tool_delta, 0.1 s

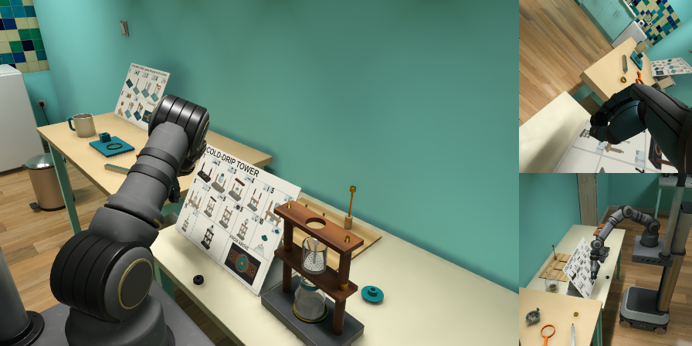R -259 535 948, -1 100 0, -67 0 74, 21, tips 13 21 105, 17 55 106, 3 53 105. Base. Camera 708, -1 44 90, 100 1 0

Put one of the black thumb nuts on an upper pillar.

R494471437501501500485t502515496i500489497m500496499 B500500500
